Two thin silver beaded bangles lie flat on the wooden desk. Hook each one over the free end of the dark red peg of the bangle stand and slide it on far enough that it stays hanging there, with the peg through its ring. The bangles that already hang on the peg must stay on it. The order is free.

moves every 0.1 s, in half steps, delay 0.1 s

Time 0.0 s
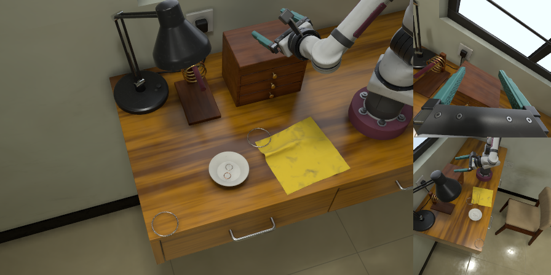C554 R535690475463538585579464550080

hold
R501506496501498498500
R502514488504496495500
R500530474505488494500
R502548460502480494500
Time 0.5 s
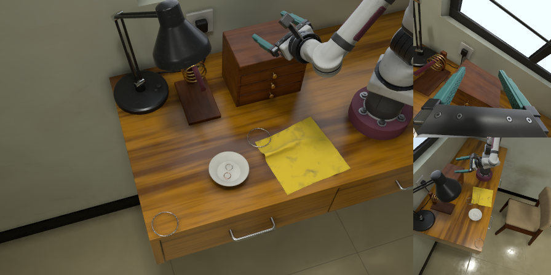C554 R535692474462537585577462551080

R503568443498474499500
R506584430492468504500
R505594424484468507500
R507596423476470507500
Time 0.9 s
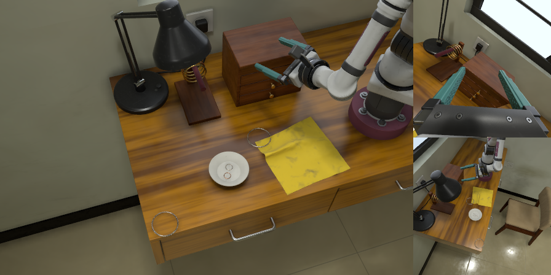C554 R536707461445538575565463566080

R507598423469476506500
R505602424463484504500
R502606432462492502500
R498608439459500500500
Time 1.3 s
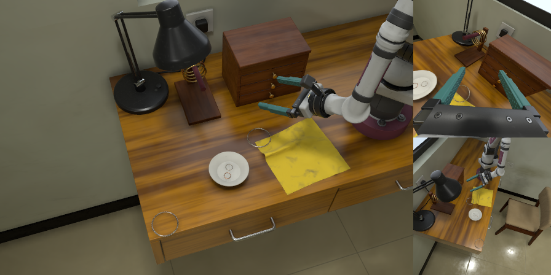C554 R537730444433549555556484581080

R497604453463506498500
R495596468471510497500
R494576482481510498500
R492550494491506495500
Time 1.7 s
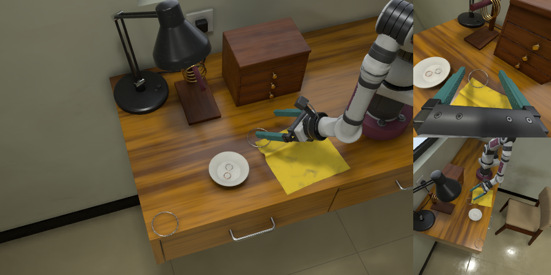C554 R536748437436559549560499580080

R494526501
R497510500
hold
hold
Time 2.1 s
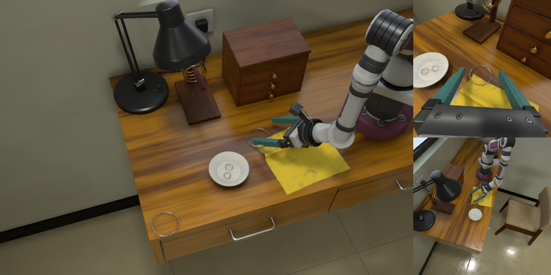C554 R535753437438561549561500579080

R499502502
R493512505
R486522507
R484536510
R485544509
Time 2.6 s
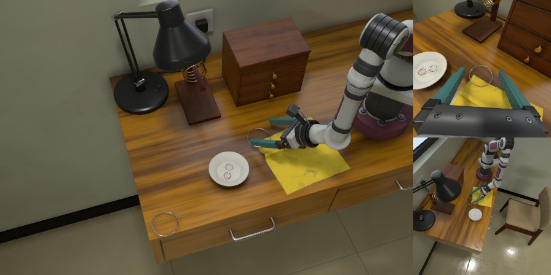C554 R533757438438562549561500579080

R492536504
R499522502
R500510500
hold
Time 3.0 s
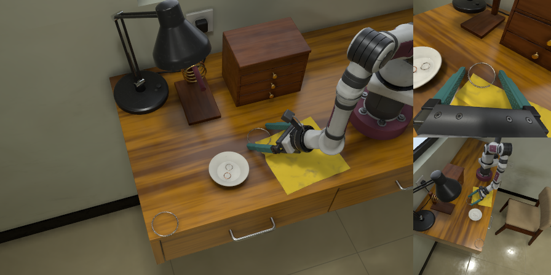C554 R532762439438561549562500579080

hold
R500502500500500500460
R500502500500500500460
R500502500498500499460
R500502500498500499460
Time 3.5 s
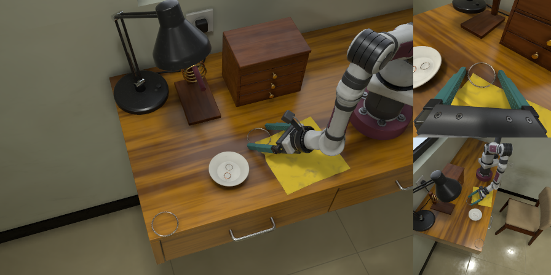C554 R532762439438561549562500579068

R499502502500500500490
R499502502500500500490
R500502500498500499490
hold
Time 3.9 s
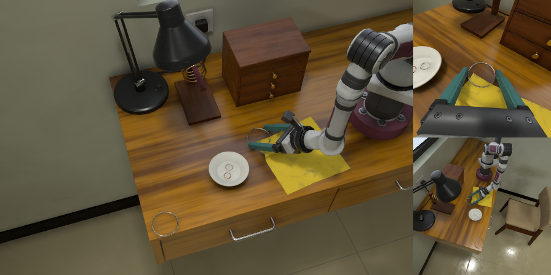C554 R532762439438561549562500579068

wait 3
R500490500
R502474501
R504452501
R504442501
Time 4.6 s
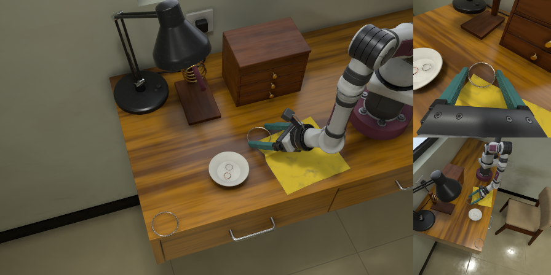C554 R532759439438562548562500579068

R503448500
R503460500
R502478501
R500492500
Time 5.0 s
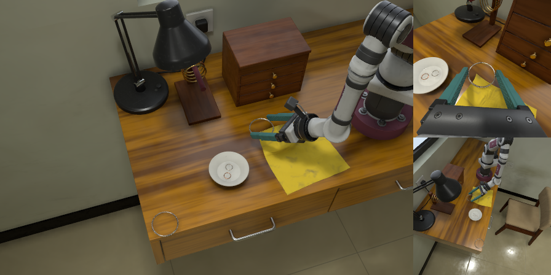C554 R533750439438562548562500579068

hold
hold
hold
R500498500507496501500
R500496497518492500500
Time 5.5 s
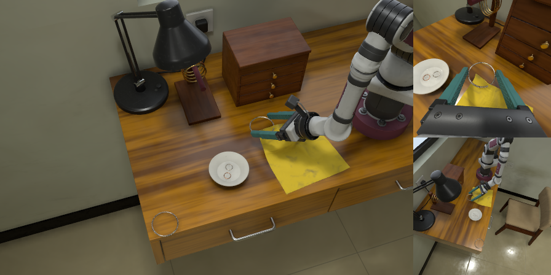C554 R533749439438562549562499579068

R499494494535486498500
R499492492548480498500
R500490490558476499500
R503492490562474497500
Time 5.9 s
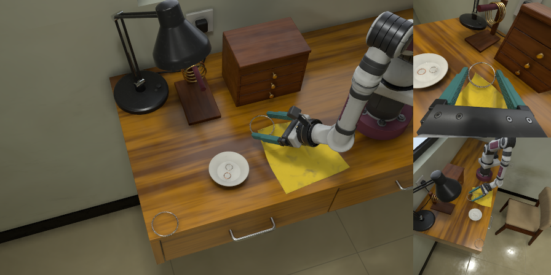C554 R533747438433548556552476582068

R502494491563474495500
R502498491562474497500
R502502494559474497500
R502504494557476497500
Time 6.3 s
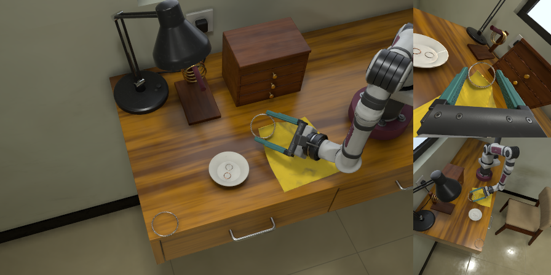C554 R533746436424526560538444573068

R501504496541482497500
R501502498527490499500
R501500498514494499500
hold
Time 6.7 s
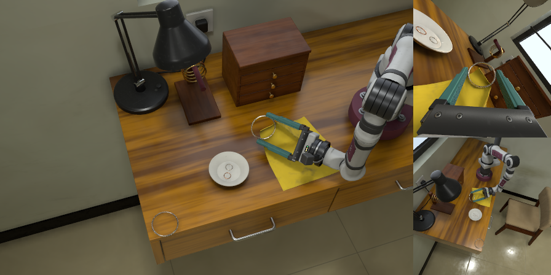C554 R534747435417509555528422556068

R500500500
hold
hold
R501502498504498493500
R503502497508496484500
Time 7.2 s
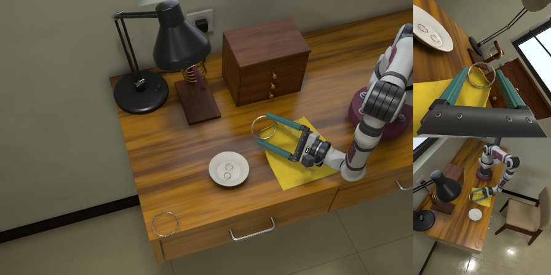C554 R534747435416509554527421555068

R505504494517490470500
R508506494526486459500
R511508493531482450500
R512508495534482445500
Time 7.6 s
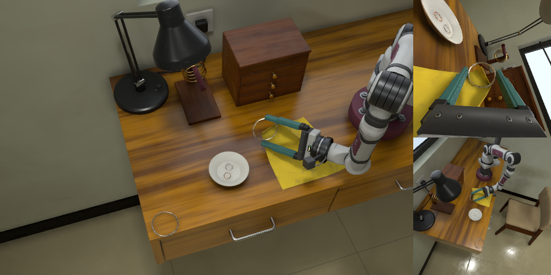C554 R535748434416521550503410544068

R513506497534482443500
R514506499533482444500
R516508500530482447500
R516508503529484452500
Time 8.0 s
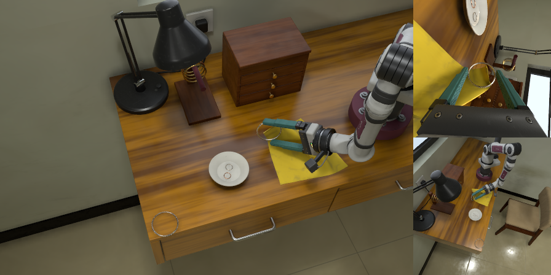C554 R538750433423545546458411516068

R510504503523488462500
R506502502515492476500
R503502503506496489500
R502500501503498497500
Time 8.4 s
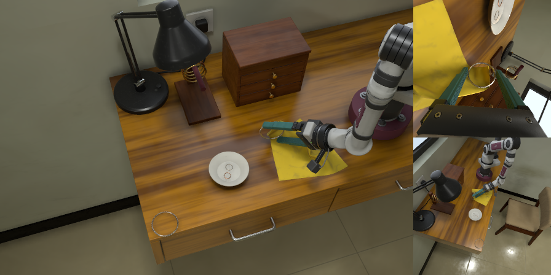C554 R540751434430553547441419503068

hold
hold
hold
R500500500496506499500
R498500499488516498500
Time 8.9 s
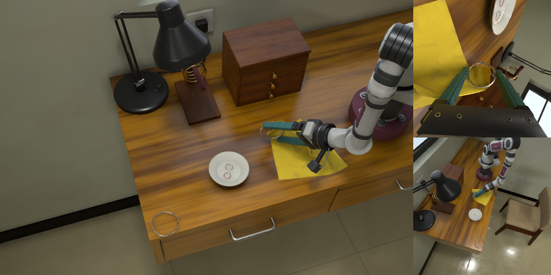C554 R540750434430553547441420503068

R498498496478528495500
R497498495469538493500
R494498495462548492500
R494496495461552491500
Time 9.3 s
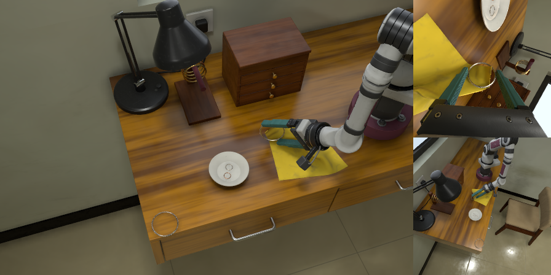C554 R539750433446567551442426535068

R494496495459552490500
R493496496458550491500
R491496498459552493500
R491494498461552491500
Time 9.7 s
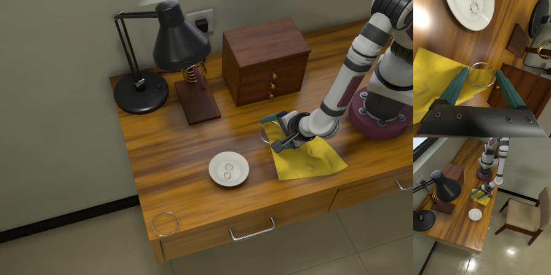C554 R538750432467582546455443569068

R493496499461552491500
R492496501459552493500
R493496502461552491500
R492494501461550491500
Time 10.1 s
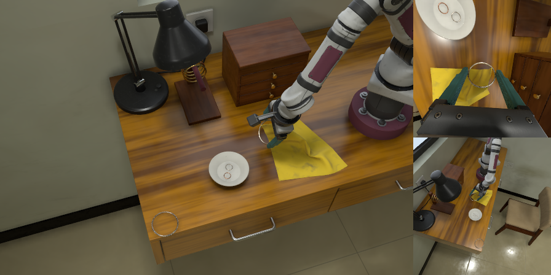C554 R536749432487595529484469594068

R493496502461550491500
R492498504465546492500
R496498505474534494500
R497498503483522496500
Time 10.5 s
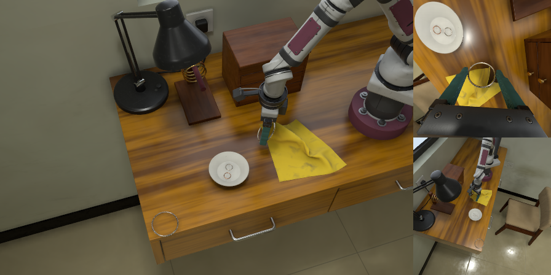C554 R535748433499600506516495599068

hold
hold
R501502498500500500500
hold
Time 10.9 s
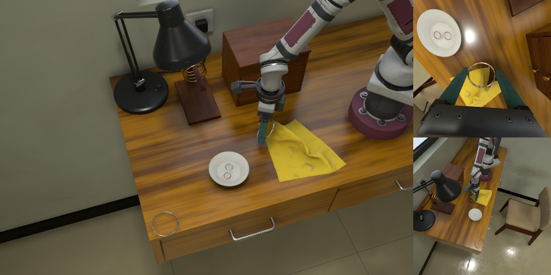C554 R535748433500600500522500597068

R500500500
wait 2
R499504502503504505500
R497508503508510509500
R498508506510514513500
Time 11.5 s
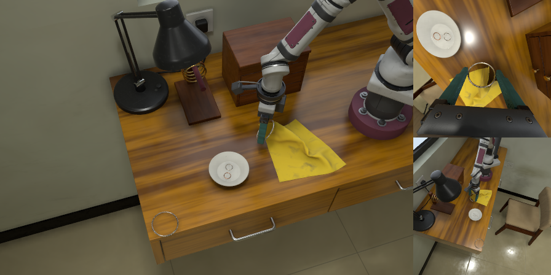C554 R534748433498600502524499597068

R496506507512516517500
R496504507512516517500
R495504506512516517500
R495504506513516516500
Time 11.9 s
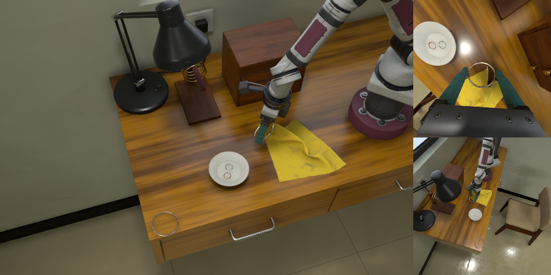C554 R533750435486598512537494593068

R496504507513516516500
R496504507512516517500
R498504509510516516500
R498506509512518517500
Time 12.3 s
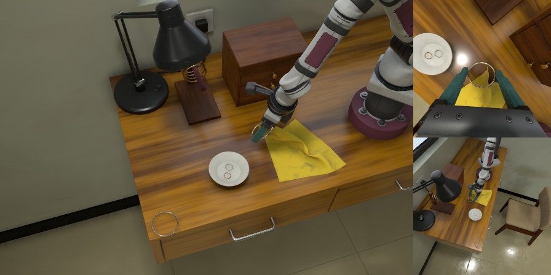C554 R533751436476595522548491588068

R498508509513518519500
R498510509515520520500
R498512509516522521500
R498516512520528526500
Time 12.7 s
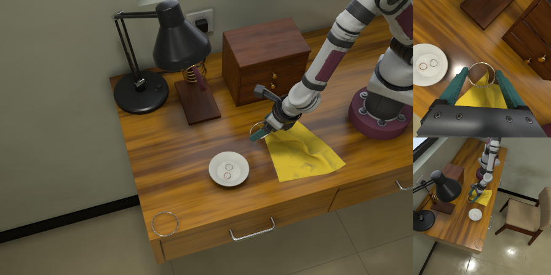C554 R532752438469589534559490580068

R499520514523532535500
R499520514525534539500
R500522513525536539500
R503524513522530531500
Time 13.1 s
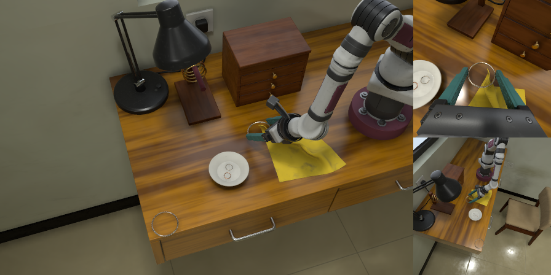C554 R532757441459570558580496561068

R504526508515520520500
R502524504507510511500
R500520500502502504513
R500512500500500500500
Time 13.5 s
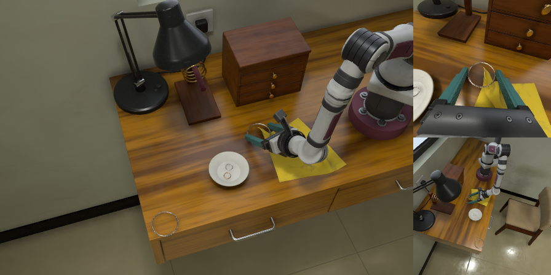C554 R532761442458561567585500552068

hold
hold
R500498500
R500488500
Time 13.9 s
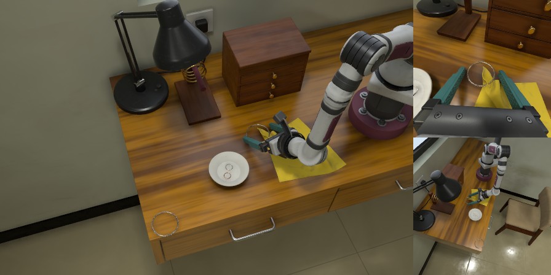C554 R532762442458561567585500553080

R500476500497502500500
R500470500486512499500
R500470500474524497500
R500478500464536496500
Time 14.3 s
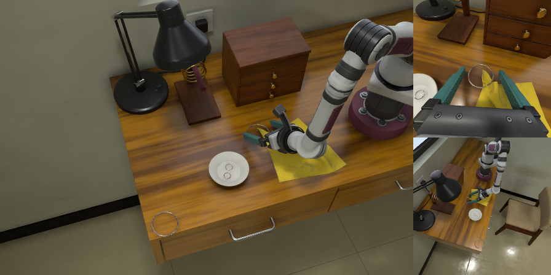C554 R532758442462566565588503548080

R500486500458542497472
R501492498456544497500
R505494497456544497500
R507498495456544497500
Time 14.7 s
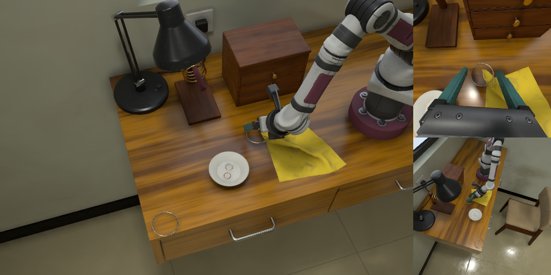C554 R533755442481584551598511518062

R507500495456544497500
R505500497456544497500
R505502497456544497500
R507502495458540497500
